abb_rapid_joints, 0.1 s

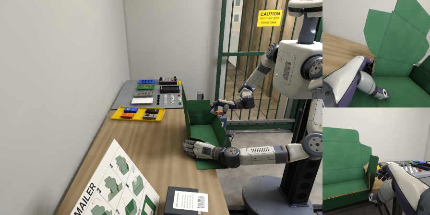R joints 18 28 -68 120 -50 -77 117, 482 -40 923, 71 36 -61, 69 -52 50, 54, tips 16 13 125, 21 83 125, 4 81 126, -13 81 122, -27 84 109. L joints 22 38 -33 73 139 -29 -37, 626 202 873, 20 -89 -41, -96 -9 -27, 92, tips 23 6 124, 21 -102 126, 4 -99 125, -12 -96 122, -27 -97 106. Torso joints 742. Base. Camera 787 1167 1528, 1 -91 -42, -100 0 -3
T_ROB_R: MoveAbsJ [17.5,28.1,-68.5,119.7,-49.8,-76.9,117.3], vmax, fine, tool0;
T_ROB_R: g_MoveTo 54.4;
T_ROB_R: Set_thumb [15.6,12.6,124.6];
T_ROB_R: Set_index [20.8,82.7,125.2];
T_ROB_R: Set_middle [3.9,81.4,125.7];
T_ROB_R: Set_ring [-12.9,81.5,122.0];
T_ROB_R: Set_little [-27.5,83.6,109.4];
T_ROB_L: MoveAbsJ [21.7,38.5,-32.8,72.5,138.7,-28.5,-37.4], vmax, fine, tool0;
T_ROB_L: g_MoveTo 91.8;
T_ROB_L: Set_thumb [22.8,6.3,124.5];
T_ROB_L: Set_index [20.6,-101.6,125.5];
T_ROB_L: Set_middle [3.9,-99.4,125.5];
T_ROB_L: Set_ring [-12.4,-96.3,121.6];
T_ROB_L: Set_little [-26.8,-97.5,105.8];
Set_torso [742.1];
Set_base [0.0,0.0,0.0];

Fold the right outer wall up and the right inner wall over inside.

T_ROB_R: MoveAbsJ [21.6,23.3,-70.1,116.6,-50.6,-79.2,109.2], vmax, fine, tool0;
T_ROB_R: Set_thumb [15.6,12.1,124.2];
T_ROB_R: Set_index [21.5,83.3,125.2];
T_ROB_R: Set_middle [3.8,82.2,125.1];
T_ROB_R: Set_ring [-12.8,81.5,121.9];
T_ROB_R: Set_little [-27.3,83.4,109.1];
T_ROB_L: MoveAbsJ [21.6,38.0,-32.5,71.8,138.5,-29.0,-38.4], vmax, fine, tool0;
T_ROB_L: g_MoveTo 90.7;
T_ROB_L: Set_thumb [14.0,6.1,124.3];
T_ROB_L: Set_index [21.2,-102.8,125.1];
T_ROB_L: Set_middle [3.9,-99.1,125.4];
T_ROB_L: Set_ring [-12.4,-96.5,121.6];
T_ROB_L: Set_little [-27.8,-97.0,105.9];
Set_base [-0.1,0.0,0.0];
